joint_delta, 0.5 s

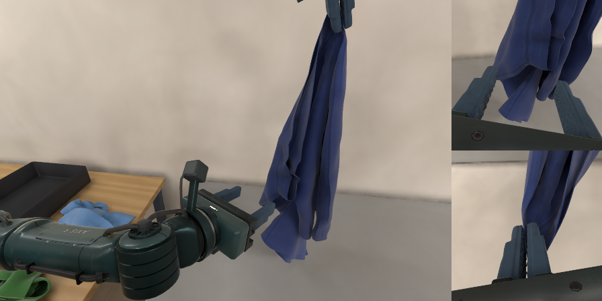R joints 147 3 -118 58 -74 98 36, 538 -105 847, 54 -41 -74, 8 90 -44, 4. L joints 65 40 -77 142 6 -70 73, 429 13 558, 82 -52 -25, -53 -85 3, 64. Torso joints 500. Base. Head 9 29. Camera 119 14 830, 87 13 -48, 15 -99 0

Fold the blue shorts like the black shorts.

R467432478425506548561502 L494403480487465321526500 T502 B500500500
